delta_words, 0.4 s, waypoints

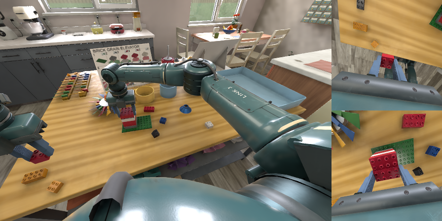R -191 396 392, 0 100 1, 98 -1 20, 63. L -344 298 141, -1 100 0, 93 1 37, 30. Base. Head -20 44. Camera 1298, 0 69 72, 100 0 0

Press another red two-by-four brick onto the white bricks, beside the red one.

R down 3 tipaway 0 close 10 L close 30 B500500500
